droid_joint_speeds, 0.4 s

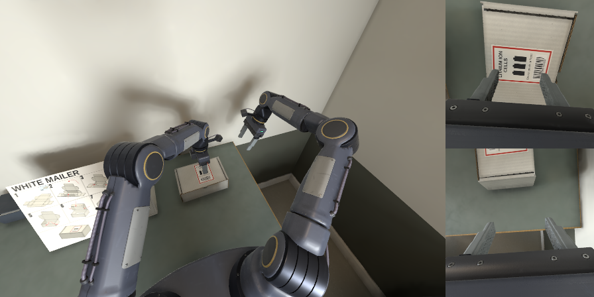R joints 42 52 47 62 -31 79 -92, 569 -334 196, 0 42 -91, 100 1 0, 80. L joints -35 70 -6 57 -13 64 -50, 545 -111 136, 1 0 -100, -100 -1 -1, 66. Torso joints 575. Base. Camera 49 -30 788, 64 -23 -74, -34 -94 0

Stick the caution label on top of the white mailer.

[0.00, 0.00, 0.00, 0.00, 0.00, 0.00, 0.00, 0.28, 0.05, 0.15, 0.00, 0.02, -0.02, -0.16, -0.01, 0.40, 0.000, 0.000, 0.000, 0.000]
